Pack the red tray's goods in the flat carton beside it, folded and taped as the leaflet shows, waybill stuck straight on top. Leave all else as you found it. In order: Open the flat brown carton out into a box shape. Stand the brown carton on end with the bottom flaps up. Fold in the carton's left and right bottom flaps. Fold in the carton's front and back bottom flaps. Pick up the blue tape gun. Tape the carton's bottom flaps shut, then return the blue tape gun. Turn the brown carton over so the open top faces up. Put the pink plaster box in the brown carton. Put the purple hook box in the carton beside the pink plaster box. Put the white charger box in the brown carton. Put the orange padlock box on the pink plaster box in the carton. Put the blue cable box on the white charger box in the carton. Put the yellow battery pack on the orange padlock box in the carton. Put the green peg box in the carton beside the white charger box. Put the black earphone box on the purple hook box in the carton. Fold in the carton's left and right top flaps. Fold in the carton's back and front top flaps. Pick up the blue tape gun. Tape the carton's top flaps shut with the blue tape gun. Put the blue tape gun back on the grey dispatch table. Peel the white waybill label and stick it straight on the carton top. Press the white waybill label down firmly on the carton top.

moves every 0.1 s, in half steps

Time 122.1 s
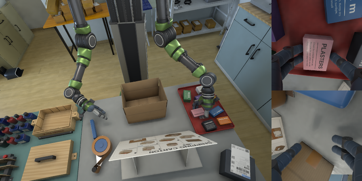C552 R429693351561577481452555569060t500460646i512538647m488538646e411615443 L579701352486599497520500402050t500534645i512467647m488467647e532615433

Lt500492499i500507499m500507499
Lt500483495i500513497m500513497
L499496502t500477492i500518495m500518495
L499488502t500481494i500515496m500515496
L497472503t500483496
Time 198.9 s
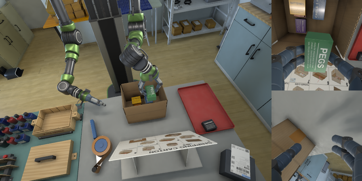C552 R424685369564577498436555554060t500460646i512538647m488538646e383615458 L505646358502599486599500514041t500529645i512471647m488471647e491609448

L501576503
L501602503
L501620503
L501628504
L501630504
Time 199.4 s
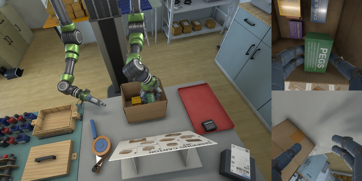C552 R424685369564577498436555554060t500460646i512538647m488538646e383615458 L506666358502599486599500514041t500529645i512471647m488471647e492610450

L499628504
L499622504
L499608504
L499590502
L501566503
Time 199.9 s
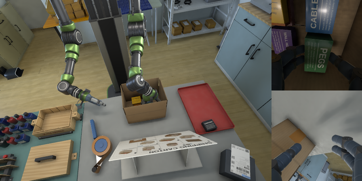C552 R424685369564577498436555554060t500460646i512538647m488538646e383615458 L506691358502599486599500514041t500529645i512471647m488471647e491608445

L501542503
L501522503500498500500t500495499i500504499m500504499
Lt500499500i500501500m500501500
Lt500502500i500499500m500499500
Lt500503500i500497500m500497500
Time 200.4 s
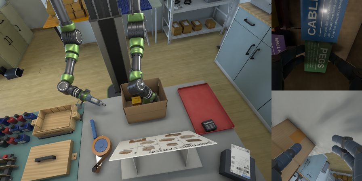C552 R424685369564577498436555554060t500460646i512538647m488538646e383615458 L506697358502599486599500514043t500531645i512470647m488470647e491607443

L499498502t500504500i500496500m500496500
Lt500505500i500494500m500494500
Lm500496500
hold
hold
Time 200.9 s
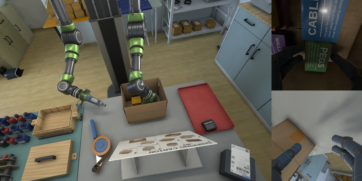C552 R424685369564577498436555554060t500460646i512538647m488538646e383615458 L506697358502599486599500514055t500537645i512464647m488465647e491607443

Lt500501500
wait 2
L501488503
L501472503
L499444502
L499418502
L499392502
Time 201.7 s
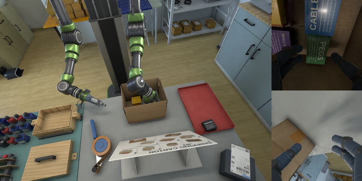C552 R424685369564577498436555554060t500460646i512538647m488538646e383615458 L506689358502599486599500514055t500537645i512464647m488465647e491608446

L499374502
L501364503
L501360503
L501362503
L499372502
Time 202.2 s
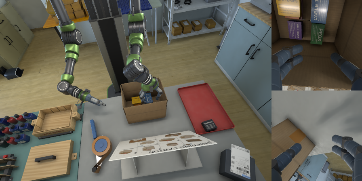C552 R424685369564577498436555554060t500460646i512538647m488538646e383615458 L506662358502599486599500514055t500537645i512464647m488465647e492610450

L499394502
L499422502
L501454504
hold
hold
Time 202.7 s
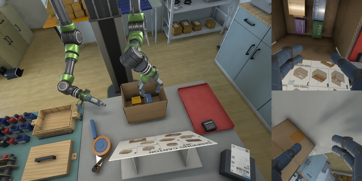C552 R424685369564577498436555554060t500460646i512538647m488538646e383615458 L506647358502599486599500514055t500537645i512464647m488465647e491609448

hold
hold
hold
B501507496
B504518488
B507531479
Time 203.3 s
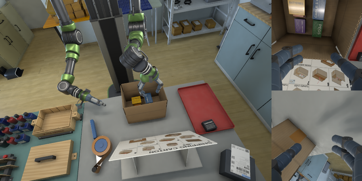C552 R425685369565576496438555555060t500460646i512538647m488538646e386615459 L506647357502599486599499513055t500537645i512464647m488465647e494609447

B510542473
B512552468
B514558464
B515560461
B515559461
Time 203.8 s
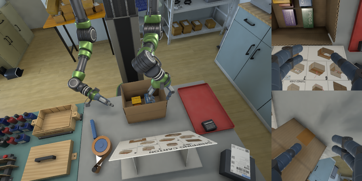C552 R440685368563577489444555562060t500460646i512538647m488538646e411615461 L519647346500599486600500500055t500537645i512464647m488465647e517609437

B514556463
B512550467
B510542472
B507531479
B504519488
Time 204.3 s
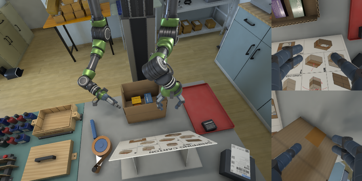C552 R451685365561577481452555568060t500460646i512538647m488538646e433615462 L527647334498599486599500489055t500537645i512464647m488465647e535609425

L492496504
hold
hold
hold
hold
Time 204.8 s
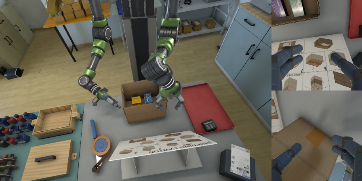C552 R450685365562576481453555569060t500460646i512538647m488538646e434615462 L526647334499599486599500488055t500537645i512464647m488465647e536609424

hold
R502498501 L515506501493490508500t500506500i500494500m500494500
R495498502 L522512503486478516500t500510500i500490500m500490500
R486498504 L540524506476458532500t500509500
R482498504 L557534505467440546500
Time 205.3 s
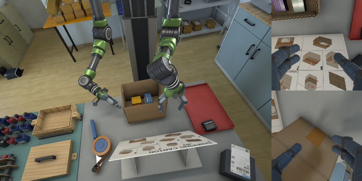C552 R450685365561577481453555569060t500460646i512538647m488538646e434615461 L529649333492598479600507498071t500545646i512457647m488457647e539611427

R479498505 L573544504464422555500
R479500505 L579548504464412560500
R479500505 L581550505468404561500
R477500505 L579550504473400560500
R477500505 L577550504477398560500
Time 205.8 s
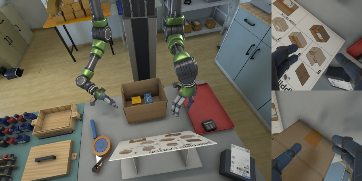C552 R446685366561577481453555569060t500460646i512538647m488538646e433615460 L544659333478582447572550547075t500547645i512454647m488455647e546614440

R478498503 L575548503482396559500
R478498503 L573548502487396561500
R478498503 L574546500492396561500
R478498503 L571546502496396560500
R478498503 L572546500501396559500
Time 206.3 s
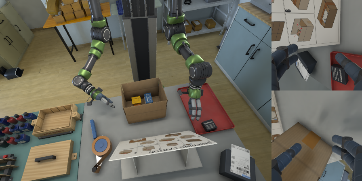C552 R441685366561577481453555569060t500460646i512538647m488538646e432615459 L560668332493569428498572569075t500547645i512454647m488455647e549615445

R478498503 L570544499502396560500
R479500505 L568542498506396561500
R479500505 L568542498510396563500
R479500505 L566542498514398564500
R480498504 L567540496518400563500
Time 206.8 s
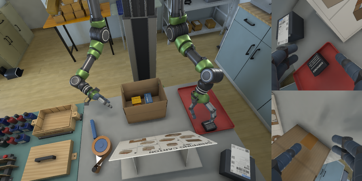C552 R436685367562576481453555569060t500460646i512538647m488538646e431615458 L574678331514575435425551542075t500547645i512454647m488455647e552614441

R480498504 L566538498520402564500
R482498502 L565536497523406563500
R482498502 L560532498523414561500
R486498504 L547526497520430551500
R490500503 L534518499517450538500
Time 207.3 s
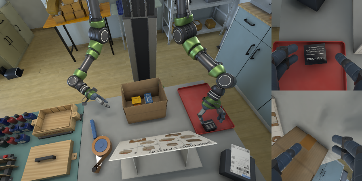C552 R433685367561577481453555569060t500460646i512538647m488538646e430615457 L587686330513590458401509488075t500547645i512454647m488455647e560611430

R495500502 L519510500509470522500
hold
R497498503
hold
hold
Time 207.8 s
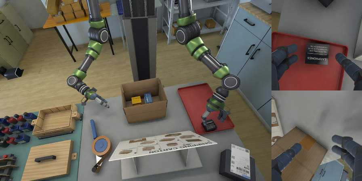C552 R432685367561577481453555569060t500460646i512538647m488538646e430614457 L590687330509593464403500475075t500547645i512454647m488455647e562610428

hold
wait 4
L499506502
L499518504
L497536503
R499498502 L495548502
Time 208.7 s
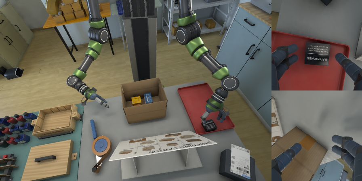C552 R432685367561577481453555569060t500460646i512538647m488538646e430614457 L589690330509593464403500475075t500547645i512454647m488455647e563610427

L495554502
L495550502
L497538503
L497526503
L499512502
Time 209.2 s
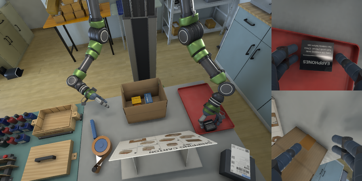C552 R432685367561577481453555569060t500460646i512538647m488538646e430614457 L589700330509593464403500475075t500547645i512454647m488455647e565608423

hold
hold
Lt500496500i500504500m500504500
Lt500495500i500510500m500505500
Lt500495500i500505500
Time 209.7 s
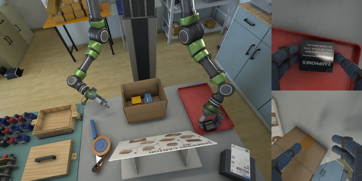C552 R432685367561577481453555569060t500460646i512538647m488538646e430614457 L589701330509593464403500475067t500543645i512460647m488458647e565607422

Lt500495500i500505500m500505500
Lt500495500i500504500m500505500
Lt500499500i500501500m500501500
Lt500491499i500508499m500506499
Lt500482497i500514498m500513498
L499496502t500475494i500520496m500519497
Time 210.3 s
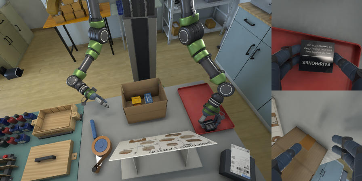C552 R432685367561577481453555569060t500460646i512538647m488538646e430614457 L589701330509593464403500475057t500537645i512463647m488463646e565607422

L499488502t500480495i500517496m500516497
L499474502t500482496i500516497m500515498
L497448503t500487498i500513498m500512499
L493424502t500489499i500511499m500510499
L483400505500502500500t500491499i500510499m500508499
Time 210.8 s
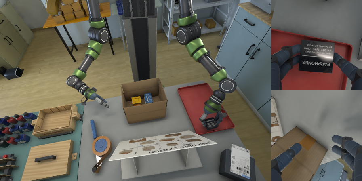C552 R432685367561577481453555569060t500460646i512538647m488538646e430614457 L588692331509593464403500475056t500537645i512463647m488463647e563609426

L472386507t500492499i500509499m500507499
L457382513502504501500t500492499
L443384518500504500500i500508499
L427392521500504500500
L413400525500504500500
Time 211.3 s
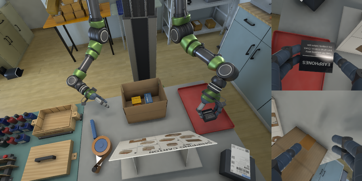C552 R432685367561577481453555569060t500460646i512538647m488538646e430614457 L578669333508593464403500477057t500537645i512463647m488463647e556613436

L402412527500504500500
L392422530500506500500
L386432530
L383438533500504500500
L379446532499504502500
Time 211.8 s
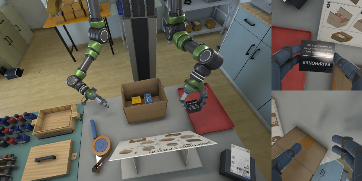C552 R432685367561577481453555569060t500460646i512538647m488538646e430614457 L555654339508593463402501480057t500537645i512463647m488463647e549615446

L378452534499504502500
L374460534501504503500
L374464534500504500500
L371470536499504502500
L371474536499504502500
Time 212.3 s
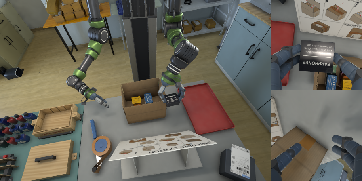C552 R432685367561577481453555569060t500460646i512538647m488538646e430614457 L529646346507593463402501483057t500537645i512463647m488463647e547616452

L370482538
L369488537499504502500
L369494537
L371502536499504502500
L376508533
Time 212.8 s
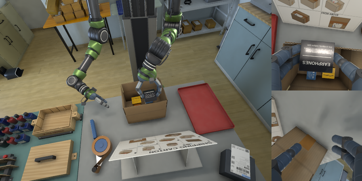C552 R432685367561577481453555569060t500460646i512538647m488538646e430614457 L502645353506593463401501485057t500537645i512463647m488463647e546616454

L385514532
L409514525499502502500
L434512519
L464506513
hold
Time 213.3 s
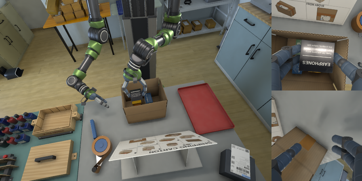C552 R432685367561577481453555569060t500460646i512538647m488538646e430614457 L486647357506593463401500485057t500537645i512463647m488463647e544615452

L496500505500502500500
hold
hold
hold
L502514501
L501536503
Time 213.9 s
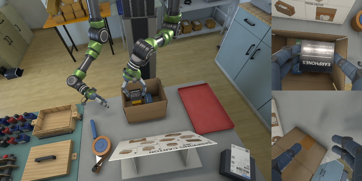C552 R432685367561577481453555569060t500460646i512538647m488538646e430614457 L485648357505593463401500486057t500537645i512463647m488463647e544615452

L501570503
L501598503
L503620503
L502630505
L503632503
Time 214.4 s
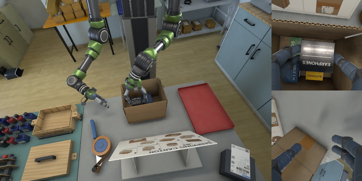C552 R432685367561577481453555569060t500460646i512538647m488538646e430614457 L485668357506593463401501486057t500537645i512463647m488463647e545616454

L501628504
L501610503
L503590503
L503560503
L501536503t500493499i500507499m500505499
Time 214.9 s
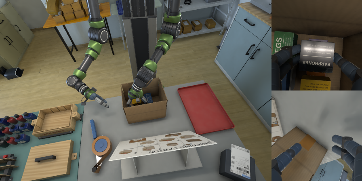C552 R432685367561577481453555569060t500460646i512538647m488538646e430614457 L485690357506593463401501486057t500537645i512463647m488463647e544615451

L501516503t500498500i500502500m500502500
L499508502t500501500i500499500m500499500
L501502503t500502500i500498500m500498500
Lt500503500i500497500m500496500
Lt500504500i500496500m500496500
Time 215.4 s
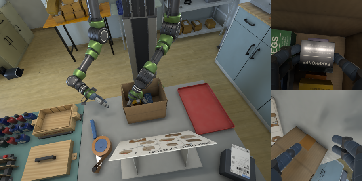C552 R432685367561577481453555569060t500460646i512538647m488538646e430614457 L485692357505593463401500486062t500540645i512461647m488461647e544615451

Lt500505500i500495500m500495500
hold
hold
hold
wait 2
L502490501
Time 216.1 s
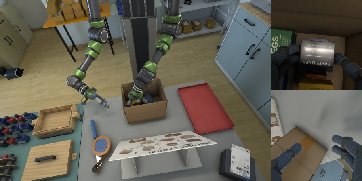C552 R432685367561577481453555569060t500460646i512538647m488538646e430614457 L485692357505593463401500486071t500545645i512457647m488457647e544615451

L502476501
L502454501
L499434502
L499410502
L501394503
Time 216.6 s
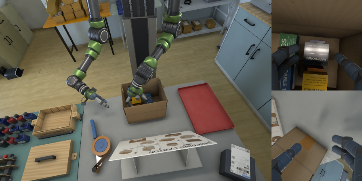C552 R432685367561577481453555569060t500460646i512538647m488538646e430614457 L485680357505593463401500486071t500545645i512457647m488456647e545616453

L501382503
L502376501
L502380501
L502390501
L502412501
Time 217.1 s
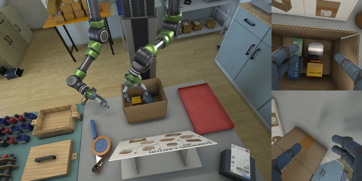C552 R432685367561577481453555569060t500460646i512538647m488538646e429614457 L485656357505593463401500486071t500545645i512457647m488456647e545616454

L502436501
L501462503
hold
hold
hold
hold
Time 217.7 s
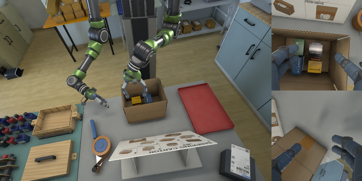C552 R432685367561577481453555569060t500460646i512538647m488538646e430614457 L485650357505593463401500486071t500545645i512457647m488456647e545616453

R501496503499498504500t500492500i500509500m500509500 L513492505499500502500t500501500i500499500m500499500
R500492500497494509500t500484500i500517500m500517500 L531486509
R500484500492490516500t500476500i500524500m500524500 L560478517498502506500
R501478498490486524500t500474499i500522500m500525500 L585474523497504509500
R503472497486482529500t500475497i500525497m500528496 L608476529498506512500
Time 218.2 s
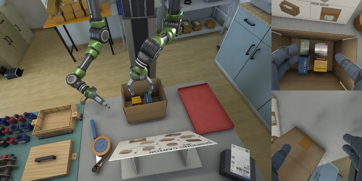C552 R431683367555582481443553563112t500434646i512563647m488564647e431615458 L495647360501593462401496488072t500545645i512456647m488456647e548616458

R503468497484480535500t500472490i500529490m500528490 L622480534497506514500
R501466496482478538500t500471485i500531485m500530485 L627490536495506515500
R500462494479476541500t500474483i500527483m500526484 L629500536495506515500
R500460494478472545500i500518488 L629510536494506517500
R500458494477470549500m500508494 L627520536494508517500
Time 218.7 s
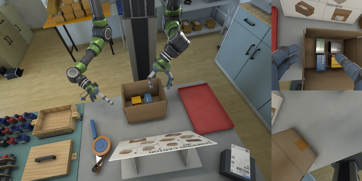C552 R431676365533591476420540545126t500399628i512600630m488601630e434615463 L521646367488591460401484493072t500545645i512456647m488456647e548614474

R500454494475468555500 L624534534493508519500
R500450494473466558500 L616548532493510521500
R500450494471464560500 L598564528493510521500
R500452494472466556500 L579574523493510521500
R499462496478474545500 L554570516497506516500
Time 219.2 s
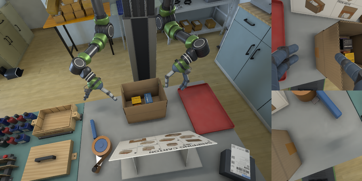C552 R430667363502593463402509518126t500398628i512602628m488602629e437616469 L542657372472585456405469501072t500545645i512456647m488456647e539613475

R501472498485482531500 L533556509498504512500
R500484500492490518500 L517534506
hold
hold
hold
L499500502
